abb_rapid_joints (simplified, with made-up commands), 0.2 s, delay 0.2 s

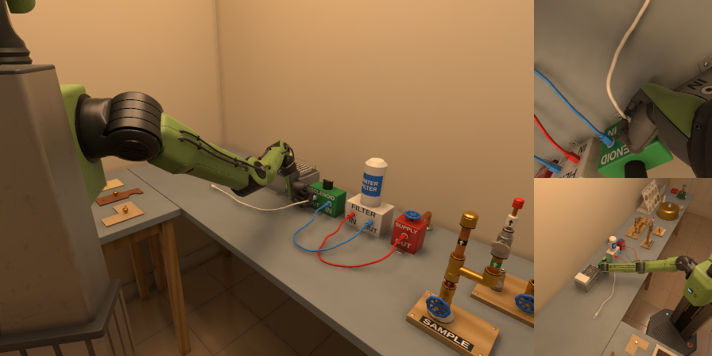R joints 35 42 48 -92 -76, 400 -656 47, -56 -75 -35, 32 19 -93, 0, tips 19 42 103, 19 56 105, 7 45 63, -10 43 56. Torso joints 662. Base. Camera -532 -313 567, 90 -17 -40, -18 -98 0
MoveAbsJ [34.9,42.0,48.4,-91.6,-75.7], v10, fine, tool0;
g_MoveTo 0.0;
Set_thumb [18.8,41.8,103.2];
Set_index [18.9,56.4,105.1];
Set_middle [6.6,45.4,62.8];
Set_ring [-9.9,42.7,55.8];
Set_torso [661.7];
Set_base [0.0,0.0,0.0];

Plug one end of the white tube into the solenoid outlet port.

MoveAbsJ [33.1,41.8,52.3,-93.1,-74.5], v80, fine, tool0;
g_MoveTo 14.2;
Set_thumb [17.4,24.3,108.1];
Set_index [17.1,68.4,107.8];
Set_middle [6.6,44.3,71.6];
Set_ring [-9.9,39.7,64.8];
Set_base [-0.1,0.0,0.0];
